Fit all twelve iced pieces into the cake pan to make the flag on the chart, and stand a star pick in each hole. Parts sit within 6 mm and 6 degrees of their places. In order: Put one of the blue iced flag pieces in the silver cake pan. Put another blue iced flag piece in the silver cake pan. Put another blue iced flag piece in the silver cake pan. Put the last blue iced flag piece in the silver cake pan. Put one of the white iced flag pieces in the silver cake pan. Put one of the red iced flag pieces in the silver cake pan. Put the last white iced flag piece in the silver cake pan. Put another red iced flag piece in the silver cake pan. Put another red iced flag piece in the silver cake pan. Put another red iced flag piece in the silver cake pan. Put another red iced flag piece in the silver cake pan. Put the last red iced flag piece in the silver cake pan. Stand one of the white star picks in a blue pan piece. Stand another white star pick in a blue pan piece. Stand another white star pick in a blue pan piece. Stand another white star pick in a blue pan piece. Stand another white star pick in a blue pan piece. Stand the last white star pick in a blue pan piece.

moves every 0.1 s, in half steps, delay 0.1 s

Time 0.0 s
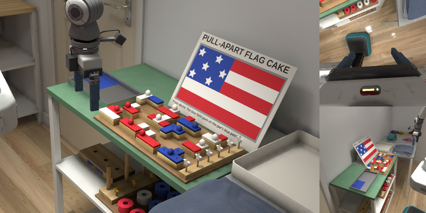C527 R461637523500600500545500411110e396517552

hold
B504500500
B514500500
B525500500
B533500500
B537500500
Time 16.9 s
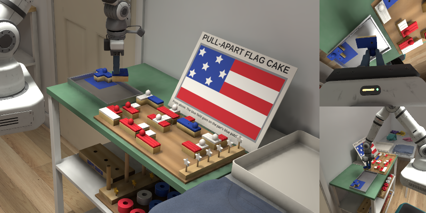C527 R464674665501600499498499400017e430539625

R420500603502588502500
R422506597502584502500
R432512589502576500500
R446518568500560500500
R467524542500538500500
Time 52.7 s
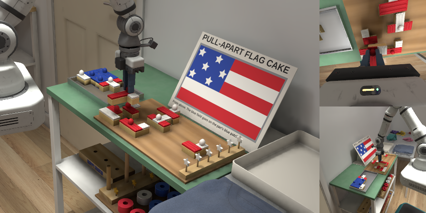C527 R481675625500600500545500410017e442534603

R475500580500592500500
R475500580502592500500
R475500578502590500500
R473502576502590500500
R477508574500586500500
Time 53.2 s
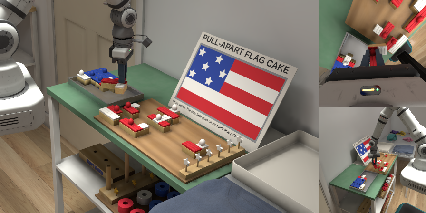C527 R474675645500600500466500406017e437537614

R480514565500576500500
R485518549502556500500
R490520529502534500500
R495516512500516500500
R498508504500506500500
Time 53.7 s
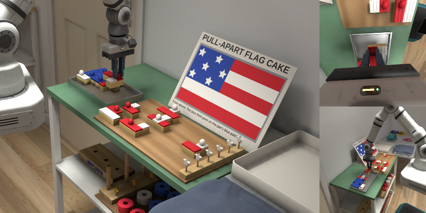C527 R470679658500600500424500435017e437541622

hold
hold
hold
R500516500
R500532500
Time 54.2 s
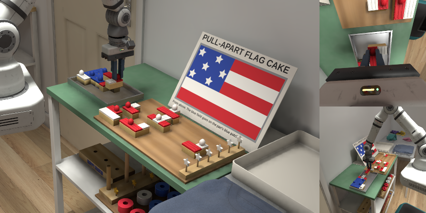C527 R470680658500600500423500436017e437542623

R500538500
R500532502
R500530504
R501530508
R500530506
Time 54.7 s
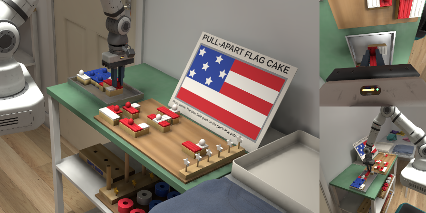C527 R470688659500600500423500436017e441548627

R500528504
R498518500
hold
hold
R500502500500500500517
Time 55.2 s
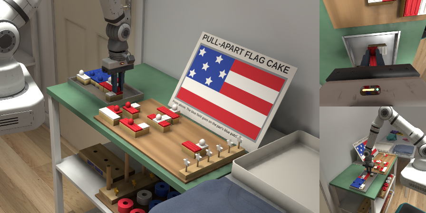C527 R470693660500600500423500436017e442551629

hold
hold
R500500500
hold
hold
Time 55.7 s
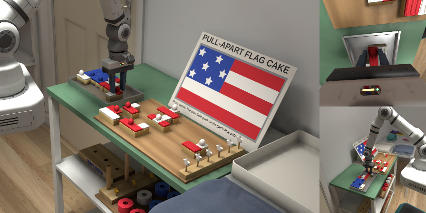C527 R470693660500600500423500436034e443551629

R500486500
R500464500
R501450486
R501452460
R503466430
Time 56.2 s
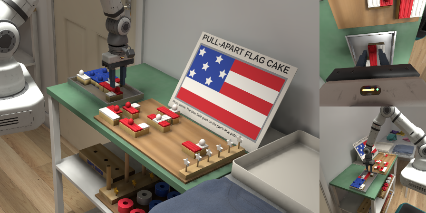C527 R470685656500600500423500436034e440544624

R504482408
R505492397
R505498393
R506504399
R504508410
